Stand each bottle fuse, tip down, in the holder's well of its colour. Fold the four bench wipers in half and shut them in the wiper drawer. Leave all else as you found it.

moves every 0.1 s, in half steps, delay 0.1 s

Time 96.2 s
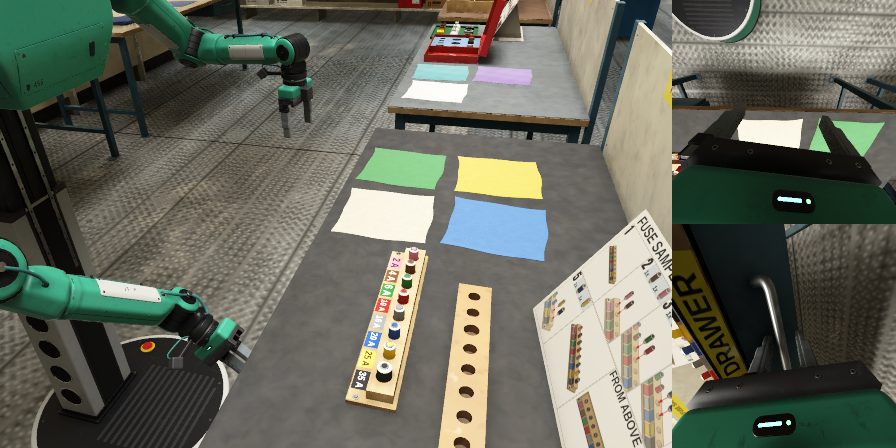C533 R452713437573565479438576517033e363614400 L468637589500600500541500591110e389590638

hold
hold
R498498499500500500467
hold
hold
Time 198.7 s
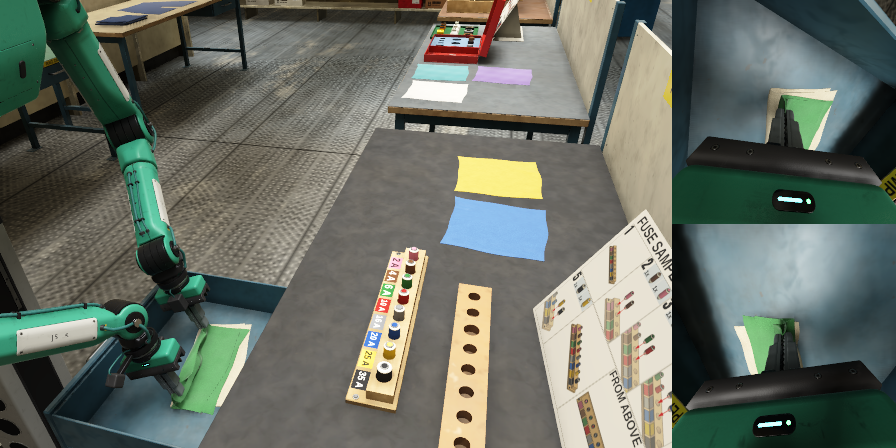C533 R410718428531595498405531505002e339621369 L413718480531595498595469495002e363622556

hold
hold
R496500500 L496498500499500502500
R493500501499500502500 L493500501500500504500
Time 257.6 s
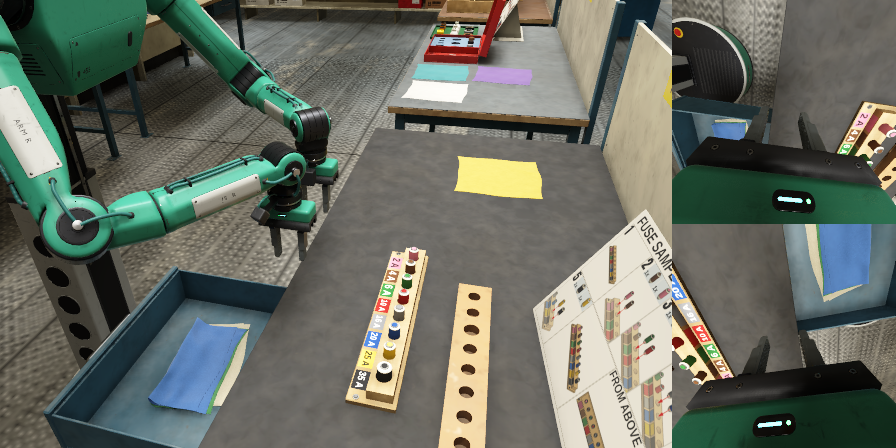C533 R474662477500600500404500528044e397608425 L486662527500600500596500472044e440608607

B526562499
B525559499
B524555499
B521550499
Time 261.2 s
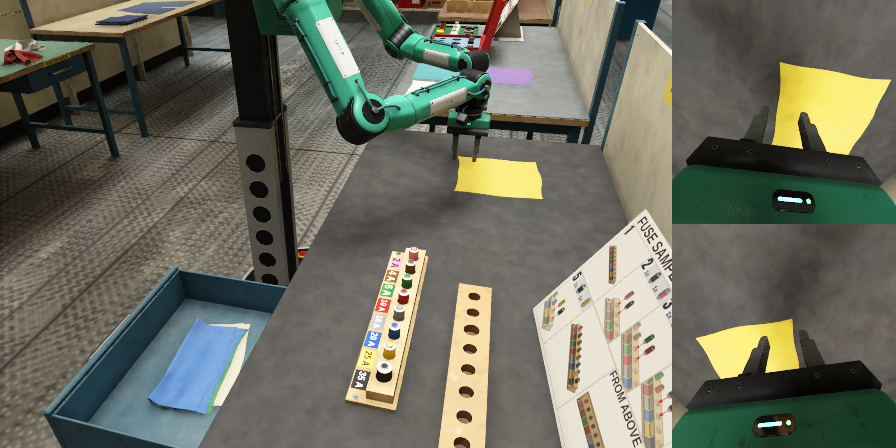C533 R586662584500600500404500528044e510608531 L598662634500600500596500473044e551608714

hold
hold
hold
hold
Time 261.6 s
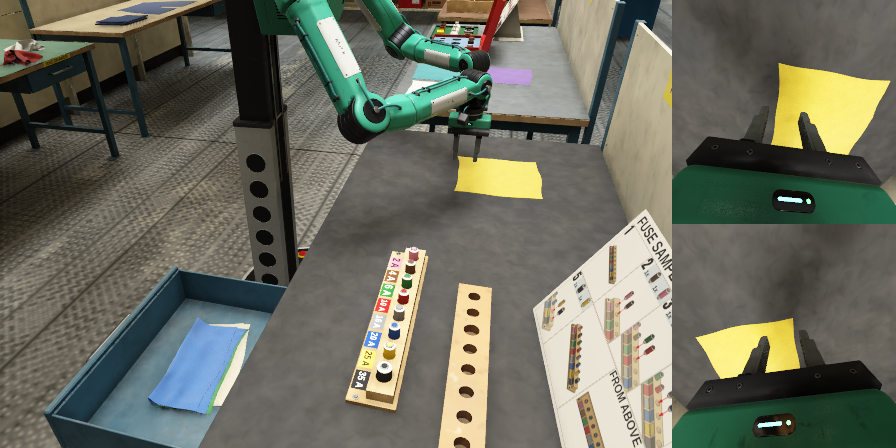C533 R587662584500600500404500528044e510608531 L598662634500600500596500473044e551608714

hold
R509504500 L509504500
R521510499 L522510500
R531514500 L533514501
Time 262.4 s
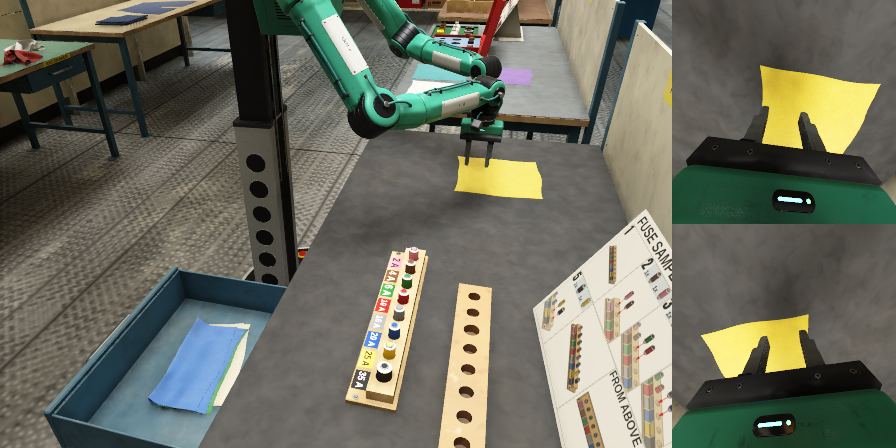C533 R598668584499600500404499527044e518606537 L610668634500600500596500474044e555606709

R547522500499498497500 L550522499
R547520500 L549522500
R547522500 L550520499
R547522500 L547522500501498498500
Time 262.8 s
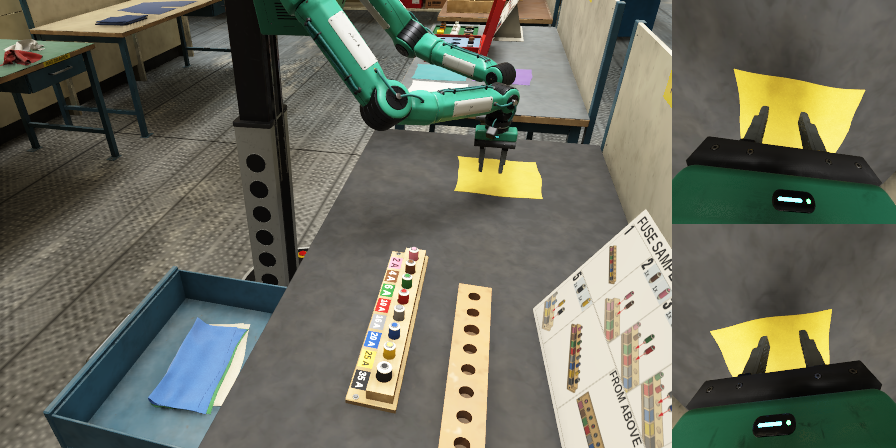C533 R609673584500600500403500526044e526603544 L621673634499600500597500474044e560603702

R543524500500498500500 L545524500
R534530499 L534530499
R522538500 L523536498
R509540500 L511540501
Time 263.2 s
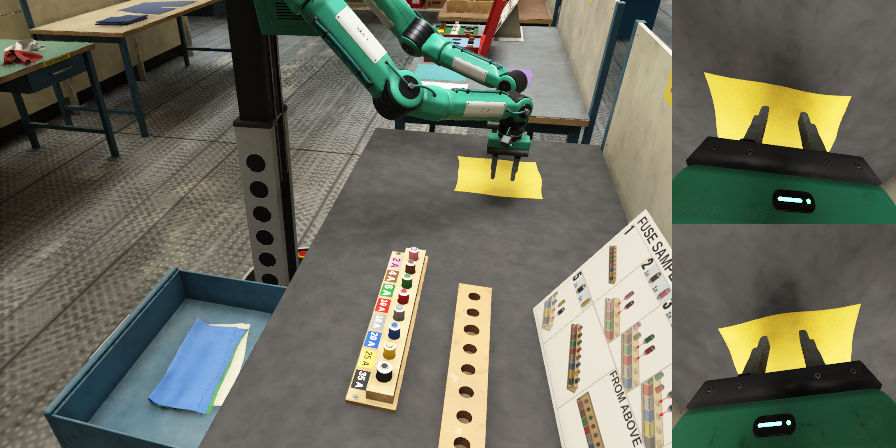C533 R617680584499600500403499525044e532600552 L629680634500600500597500475044e562601695

R500538500 L502538501
R497530501 L497530501
R496522500 L496522498
R498510499 L497510501
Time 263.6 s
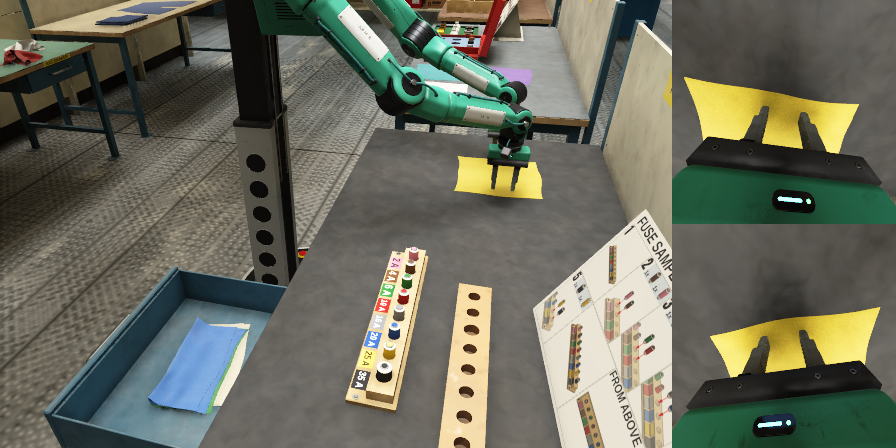C533 R617687584500600500403500525044e534600556 L630687634500600500597500475044e562601690

L497502501
hold
hold
hold
hold
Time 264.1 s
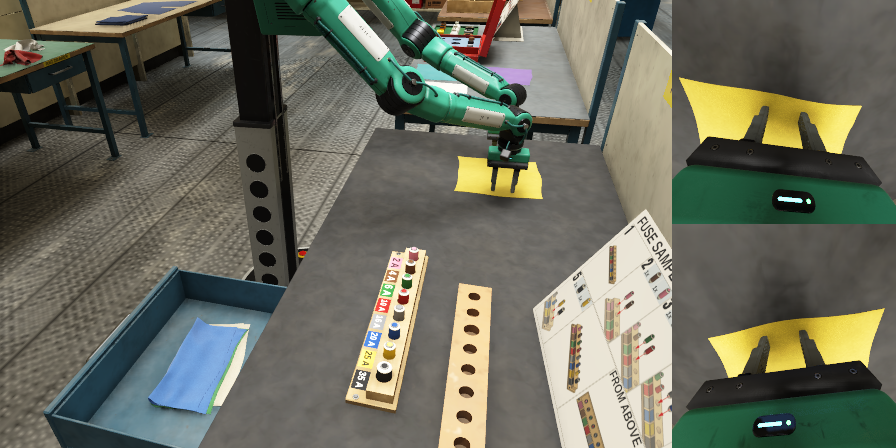C533 R617688584500600500403500525044e534600557 L630688634500600500597500475044e562601690

L499496502
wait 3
R497498501 L497500501
R497502501 L497502501
R497506501 L497504501
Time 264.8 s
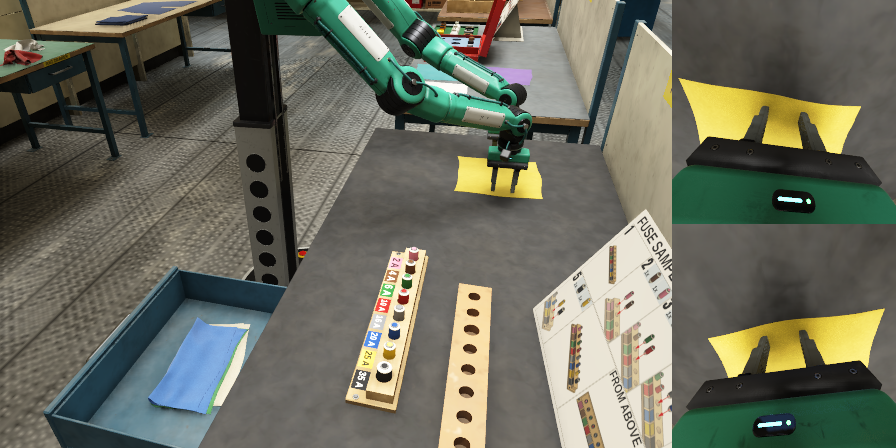C533 R617688584500600500403500525044e534600557 L630688634500600500597500475044e562601690

R497506501 L497506501
R498506499 L496506498
R496506498 L496506498
R496506498500500500493 L498508499500500500493
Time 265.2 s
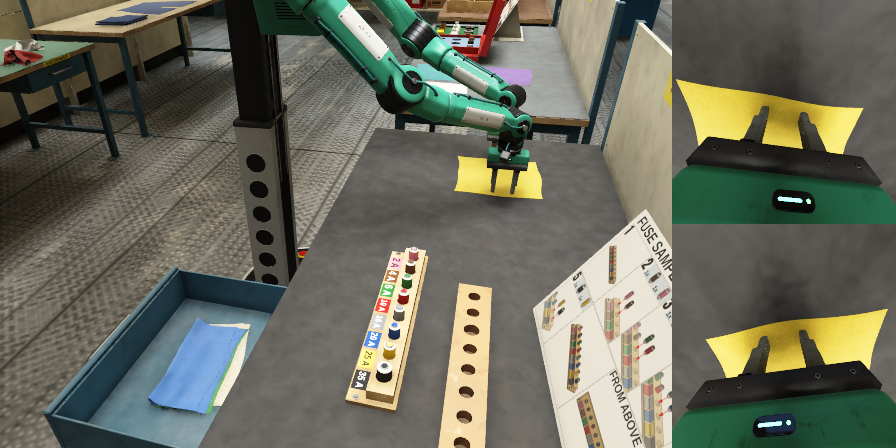C533 R617689584500600500403500525044e534600558 L630689634500600500597500475044e562601689

hold
R498506499500500500493 L498506499
hold
hold
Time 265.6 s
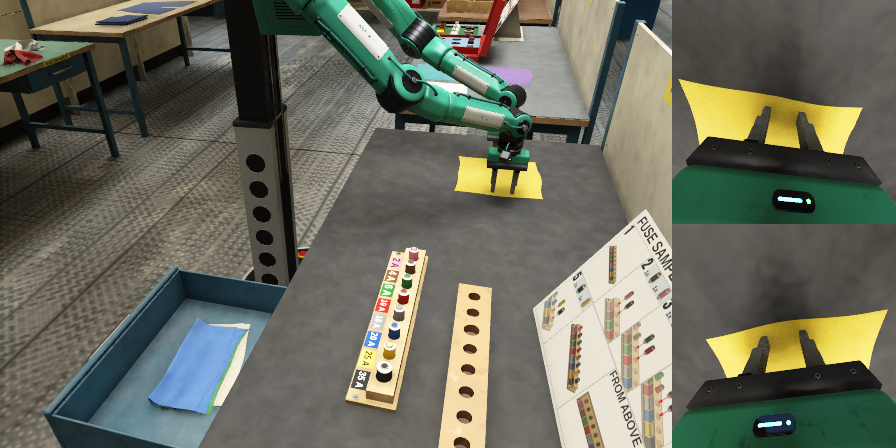C533 R617689584500600499403500525044e535600558 L630689634500600501597500475038e562601688

hold
hold
L498504499
R496506498501500498493 L498504499498500499493
L498506499
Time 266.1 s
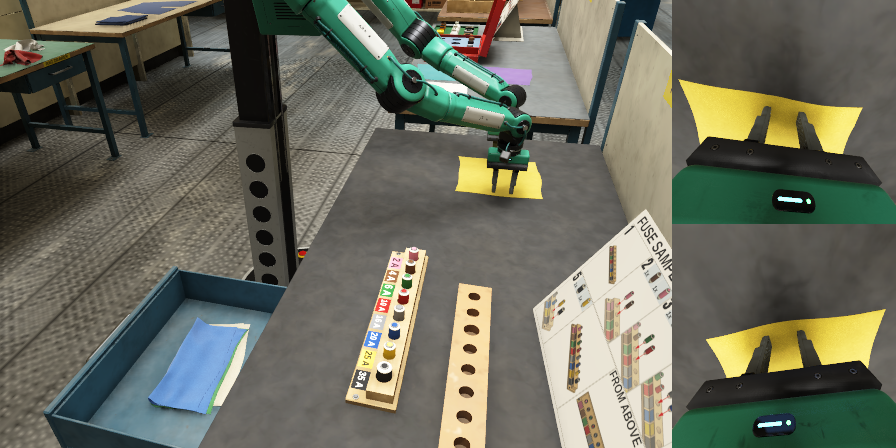C533 R617689584500600500403500525033e534600558 L630689634500600500597500475038e562601688

hold
R498498499 L500498500500500500500
hold
hold
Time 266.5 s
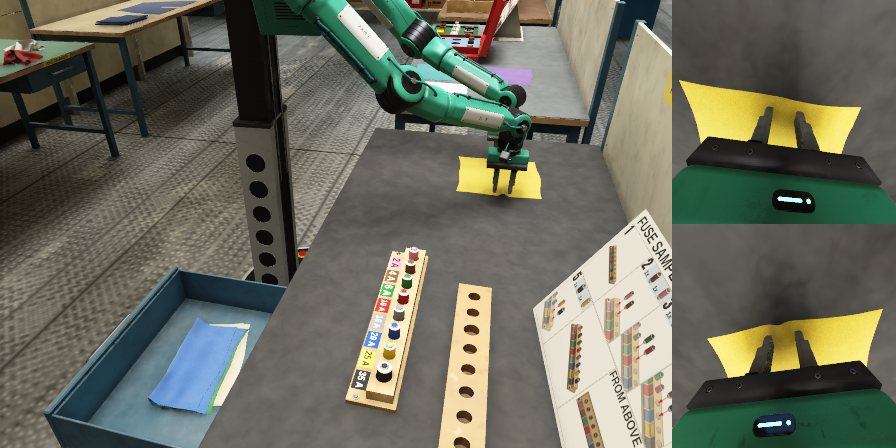C533 R617689584500600500403500525032e534600558 L630689634500600500597500475031e562601689

hold
L496498500500500500503
hold
R498502499 L497502501
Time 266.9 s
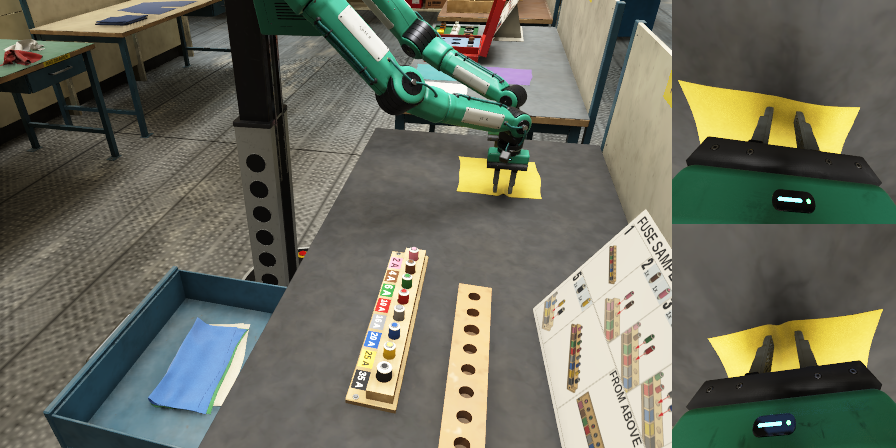C533 R617689584500600500403500525032e534600557 L630689634500600500597500475034e562601689

L497502501498500499496
R498504499 L497504501
L497504501500500500500
hold
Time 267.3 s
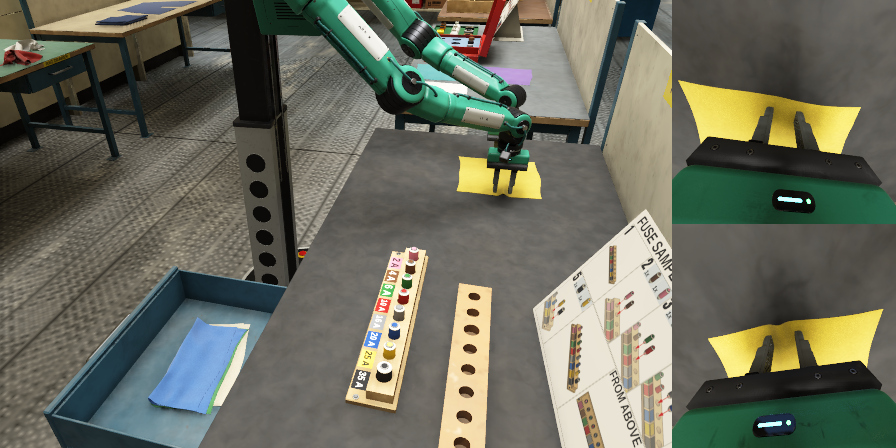C533 R617689584500600500403500525032e534600558 L630689634500600500597500475031e562601689

hold
hold
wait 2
R498504499500500500493 L498506499500500500494
hold
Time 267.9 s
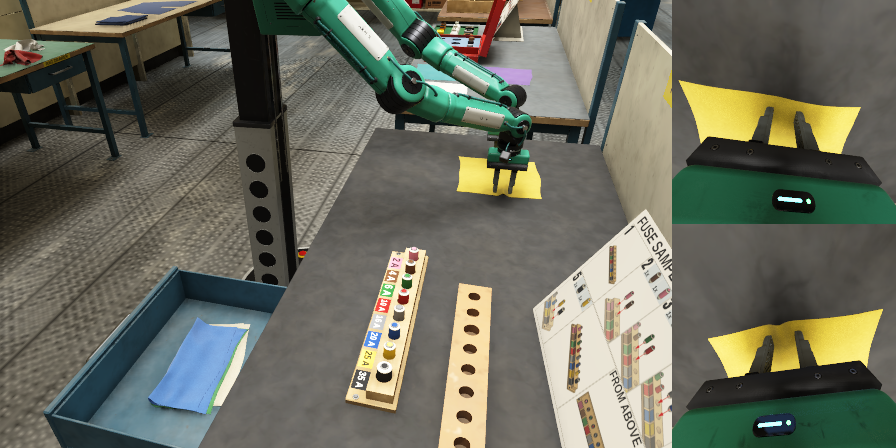C533 R617689584500600500403500525030e534600558 L630689634500600500597500475031e562601688

L497504501
hold
R498504499500500500494 L497504501500500500494
hold
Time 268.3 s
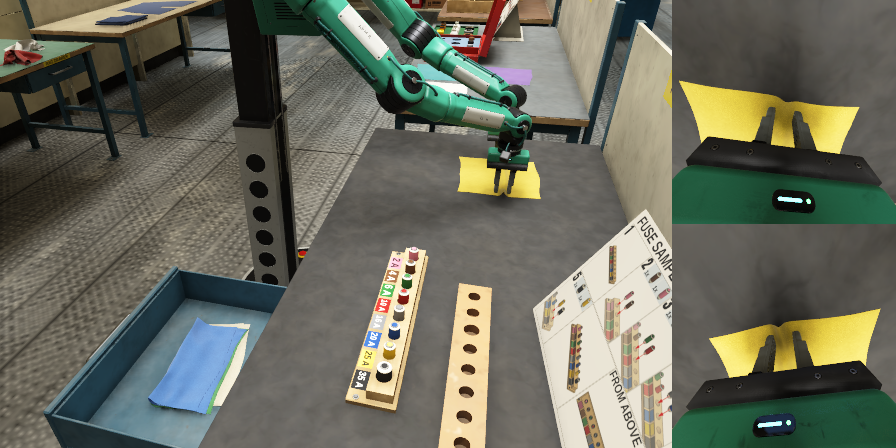C533 R617689584500600500403500525021e534600558 L630689634500600500597500475021e562601688

R497504501501500498493 L497504501500500500493
hold
R496504500500500500495 L497504501500500500494
hold
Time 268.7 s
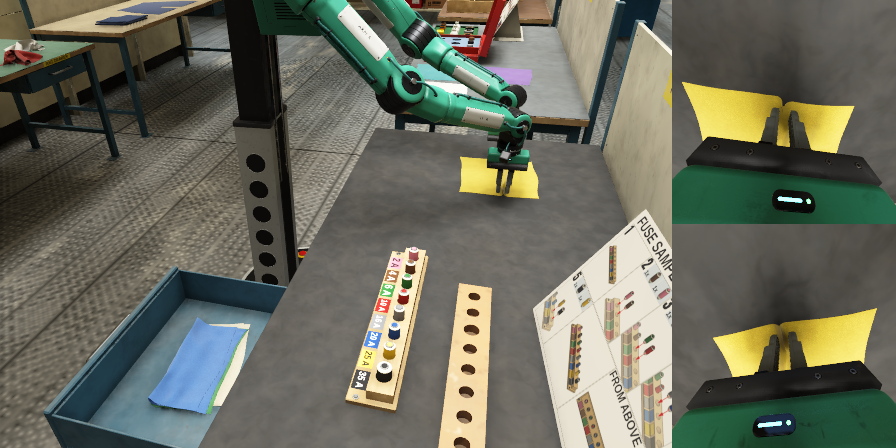C533 R617689584500600500403500525011e534600558 L630689634500600500597500475010e562601688

R498504499500500500496 L497506501500500500497
hold
L496504503
R496504500500500500495
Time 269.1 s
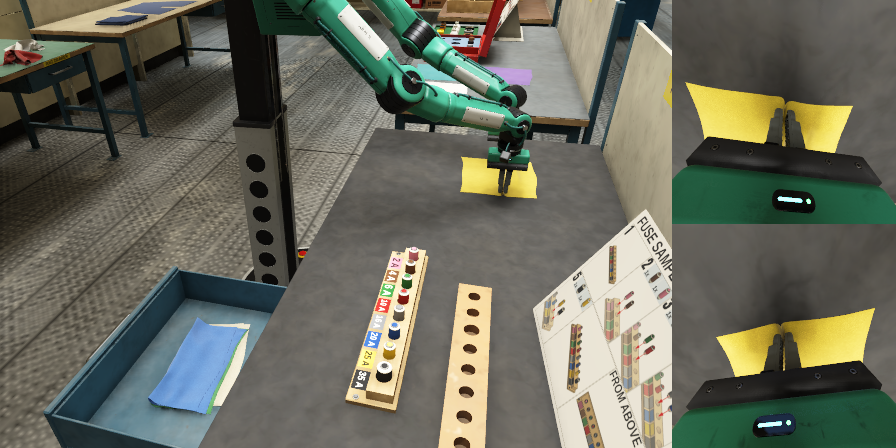C533 R618689584501600500403501525004e534600558 L630689634500600500597500474005e562601688

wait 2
R494506499
hold
R496504500499500502500
L497506501
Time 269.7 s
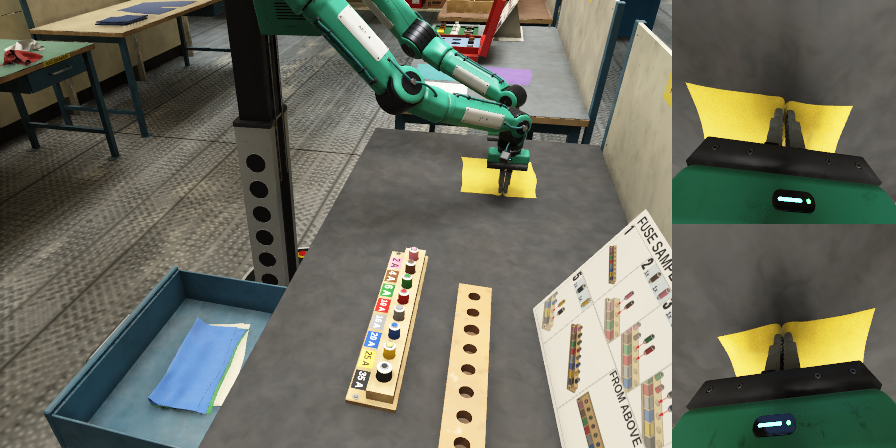C533 R618689584501600500403501525002e534600558 L630689634500600500597500474005e562601688

R496506500
hold
L496504503
R496504500
hold
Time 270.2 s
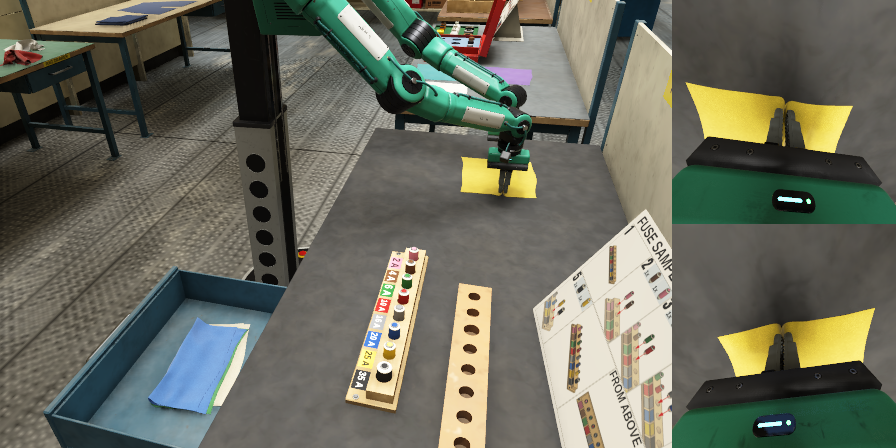C533 R618689584501600500403501525002e534600558 L630689634500600500597500474005e562601688

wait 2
L497506501
R494506499
hold
L496504503
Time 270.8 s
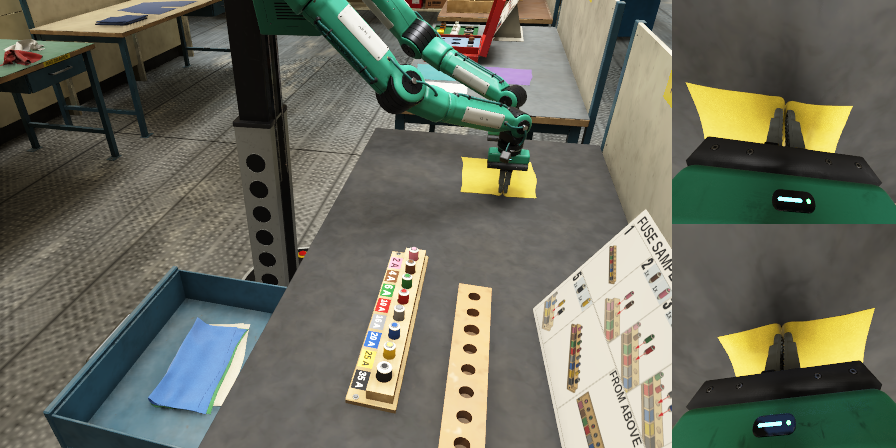C533 R618689584501600500403501525002e534600558 L630689634500600500597500475005e562601688

hold
hold
R496504500
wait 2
L497506501
R494506499
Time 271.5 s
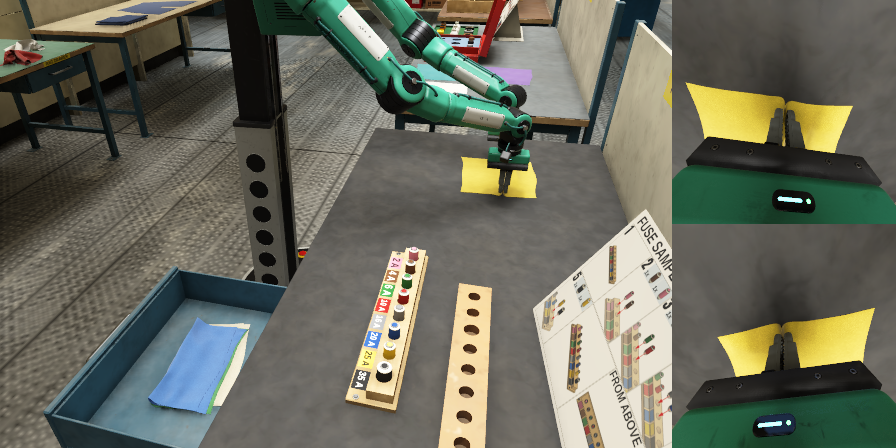C533 R618689584501600500403501525002e534600558 L630689634500600500597500475005e562601688

hold
L496504503
hold
hold
R496504500
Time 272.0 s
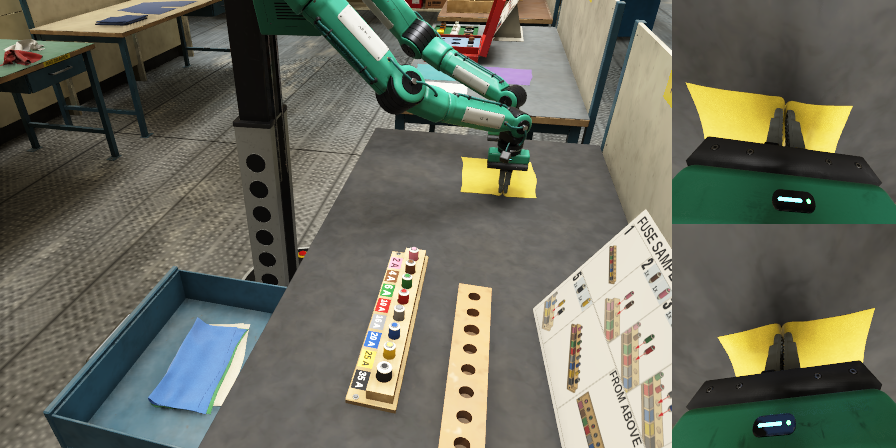C533 R618689584501600500403501525002e534600558 L630689634500600500597500474005e562601688

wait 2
L497506501
R494506499
hold
L496504503
hold
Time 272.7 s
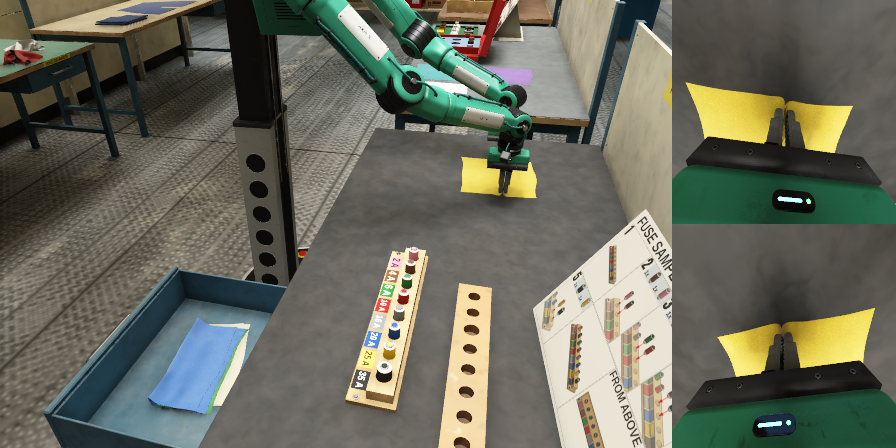C533 R618689584501600500403501525002e534600558 L630689634500600500597500474005e562601688

hold
R496504500
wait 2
L497506501
hold
R494506499
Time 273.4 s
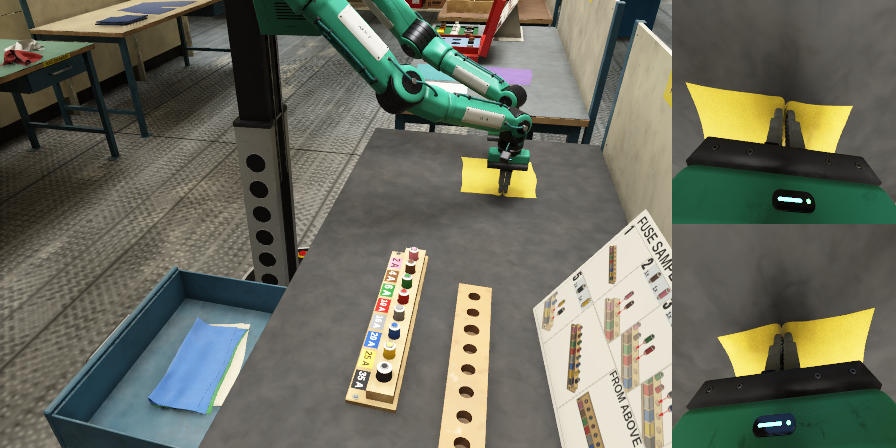C533 R618689584501600500403501525002e534600558 L630689634500600500597500475005e562601688

L496504503
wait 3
R496504500
hold
hold
L497506501
R494506499
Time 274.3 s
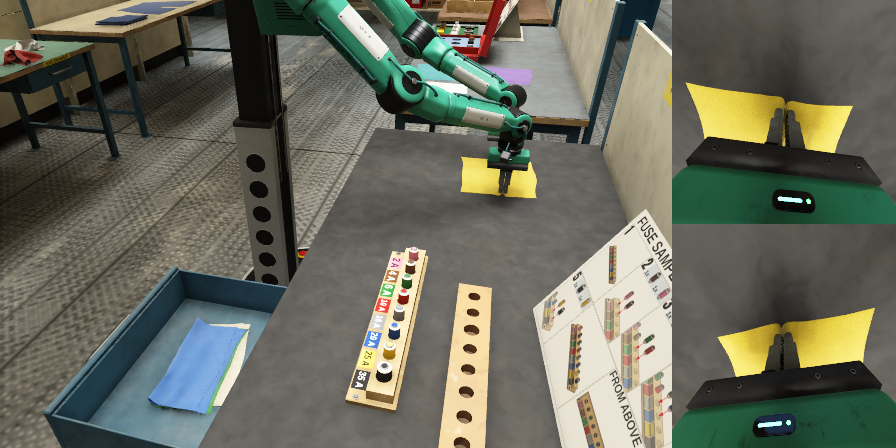C533 R618689584501600500403501525002e534600558 L630689634500600500597500475005e562601688

hold
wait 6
R496504500 L496504503
R496498500 L496498503
R494488499498500499500 L496488503499500497500
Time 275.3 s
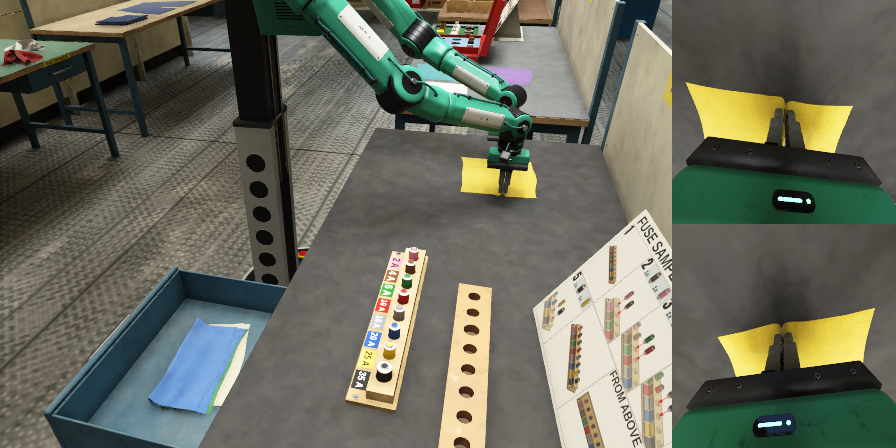C533 R618689584500600500403500525002e534600558 L630689634500600500597500474005e562601689

R496476498 L499476502499500497495
R496466498499500497500 L499466502499500497500
R497460501500500496500 L497460501498498495500
R497460501498500495500 L497460501
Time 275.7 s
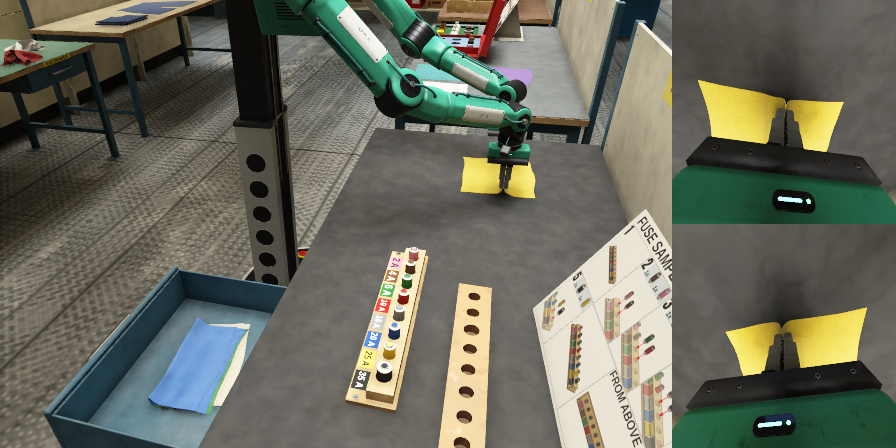C533 R617683584503600499403503525002e532601553 L630683634503600499597497475002e562602694

R499458502 L499458502499500497500
R500458500499500497500 L500458500499500497500
R501458498499500497500 L498460499500500496500
R498460499498500495500 L498460499498500495500
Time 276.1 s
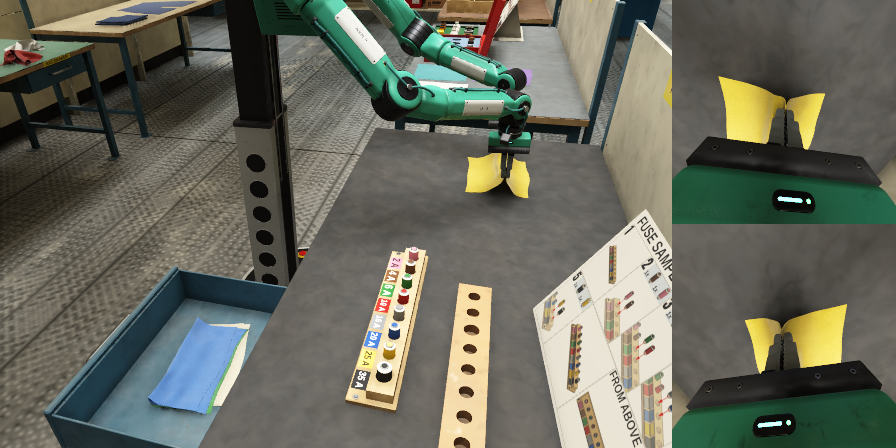C533 R618674584505600498403505525002e530601549 L630675634505600499597494475002e562601699

R498460499 L498460499
R498460499499500497500 L497460501499500497500
R500458500499500497500 L499460502500500496500
R500460500498500495500 L500460500498500495500
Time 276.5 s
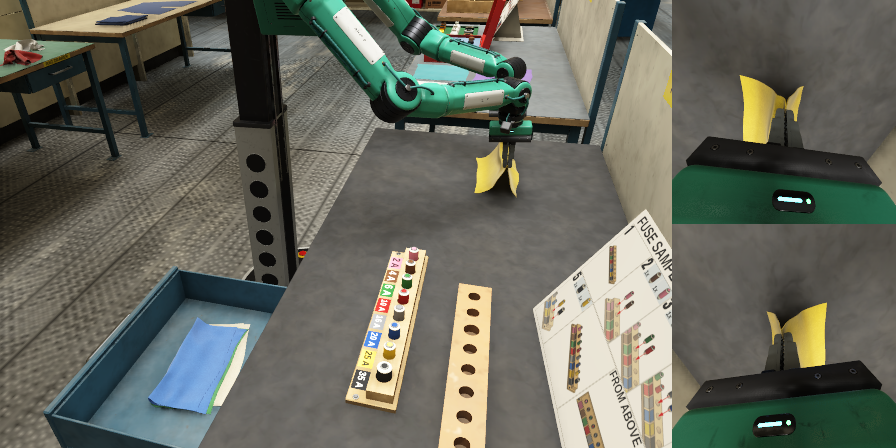C533 R618666584508600498403508525002e530600545 L630666634508600498596491475002e562601703

R497460501 L498460499
R495462502499500497500 L495462502499500497500
R490464502499500497500 L492464503498500495500
R487468503497500496500 L487468503498500495500
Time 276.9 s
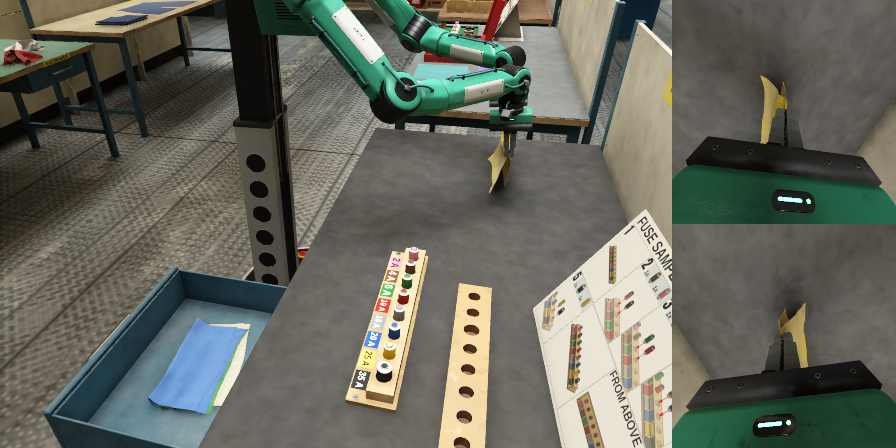C533 R618658584511599497404511525002e529600542 L630658634511599497596488475002e562600706

R482472504498500495500 L484472505
R479476505 L480474508500500496500
R474480507500500496500 L474478507498500495500
R471482508 L470482507498500495500
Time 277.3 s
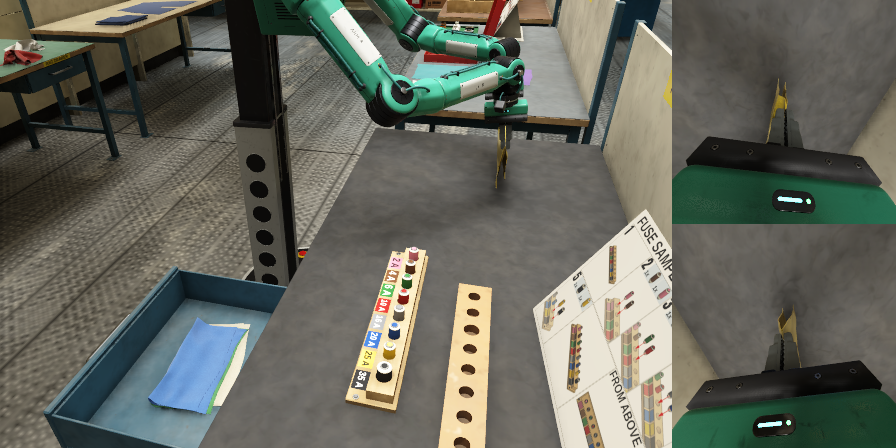C533 R614653585514599496404515525002e526601539 L626653635515599496596485475002e561601711

R466484510497500496500 L466486510
R463486510497500496500 L463488510499500497500
R463488510498500495500 L465488511498500495500
R464490509500500496500 L463488510
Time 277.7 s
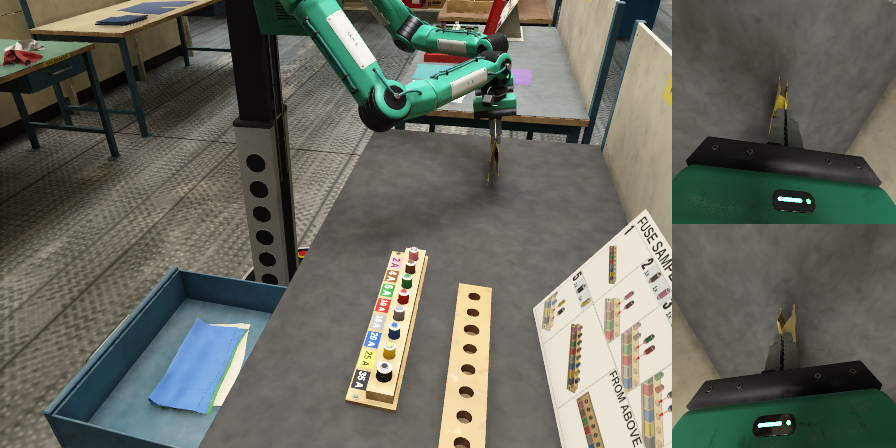C533 R606650587517598495405518524002e521603536 L619650637518598495595482476002e557602717

R463488510500500496500 L463488510500500496500
R461488509 L463488510500500496500
R461488509497500496500 L461488509500500496500
R463488510498500495500 L463488510497500496500
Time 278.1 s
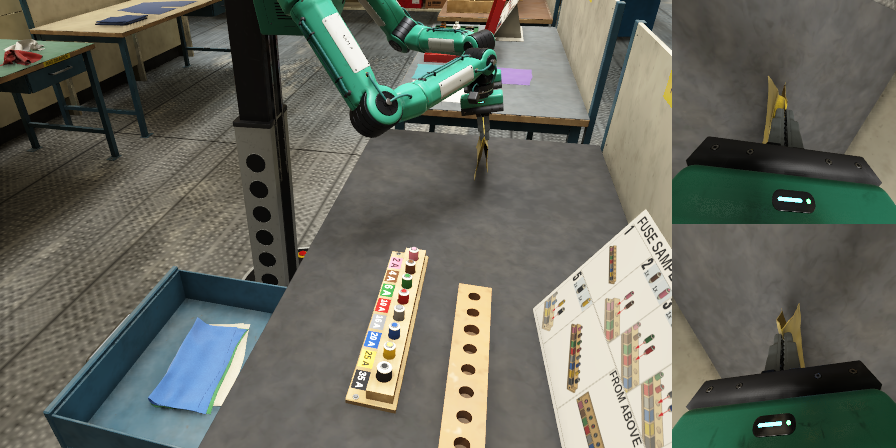C533 R599648589520598494405521524002e516605534 L611648639521598495595478476002e553604722

R463488510 L462490512497500496500
R463490510499500497500 L463488510500500496500
R466488510498500495500 L466490510500500496500
R470490507 L471490508
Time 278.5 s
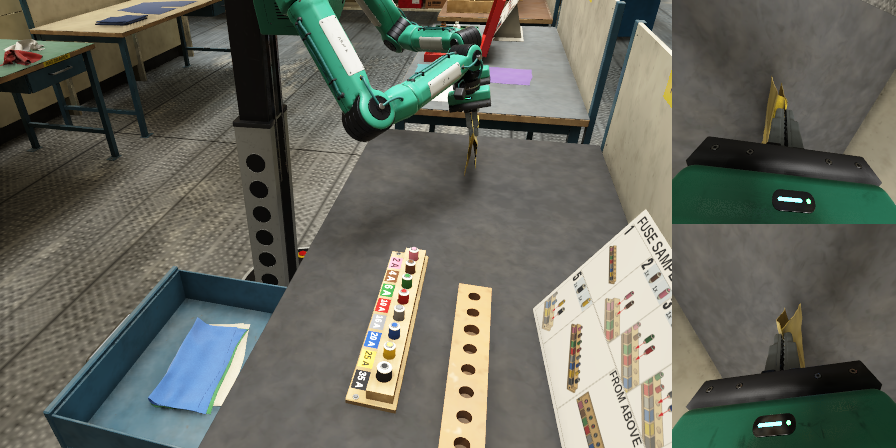C533 R591645592523597494406524524002e512607532 L604646641524597494594475476002e549605727

R477492506499500497500 L477492506499500497500
R485494503 L482494504
R490496502
L496498500
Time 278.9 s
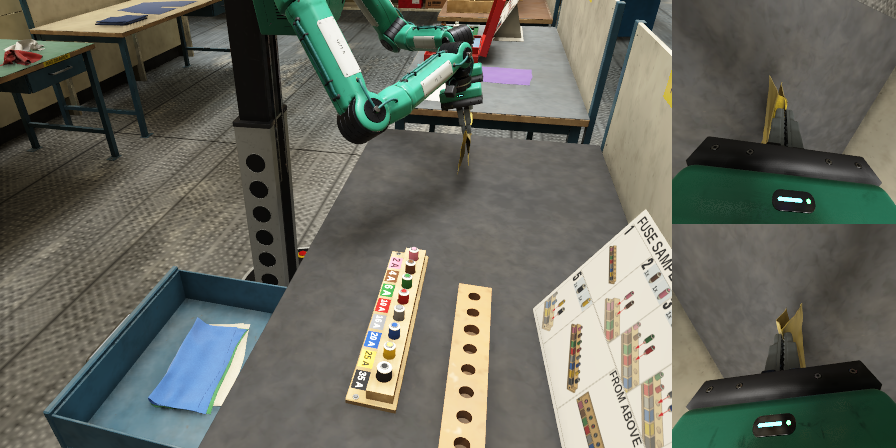C533 R588644593524597493406525524002e510608531 L600645642525597493594474476002e548605729

hold
hold
hold
B499499500
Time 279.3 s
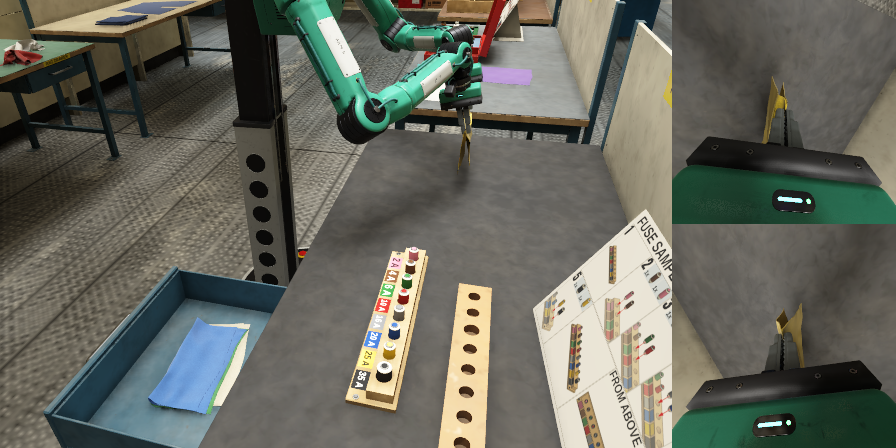C533 R588644592524597493406525524002e510608531 L600645642525597493594474476002e548605729

B495494499
B489486499
L495496497 B483478498
B478470497
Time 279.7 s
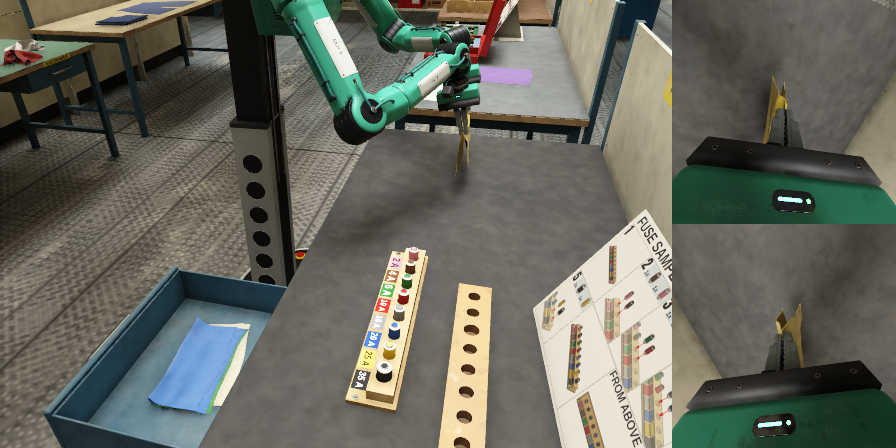C533 R583645589524597493406525524002e504608526 L596645638525597493594474476002e543605725

B473464496
B468458496
B464453496
B462450496
